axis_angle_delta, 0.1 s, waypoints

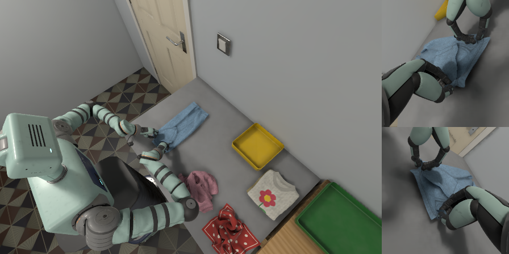R 399 -8 14, 5 2 -100, 88 47 6, 1, tips 14 37 100, 17 49 103, 3 52 103. L 400 114 14, 8 -3 -100, -92 38 -8, 2, tips 15 -36 101, 17 -49 103, 4 -52 104. Base. Camera 354 -458 983, 23 42 -88, 76 -64 -11

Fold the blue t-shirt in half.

right position: 0.3 0.1 0.0; rotation: -0.32 0.95 -0.01 0.1; gripper: 0.0; thumb: 0.0 0.8 -0.3; index: 0.0 -0.8 -0.2; middle: 0.0 -0.5 0.0
left position: 0.2 0.0 0.0; rotation: -0.75 0.60 -0.29 0.1; gripper: 0.0; thumb: 0.0 -0.6 -0.1; index: 0.0 0.6 -0.2; middle: 0.0 0.5 -0.1
base: 0.0 0.0 0.0
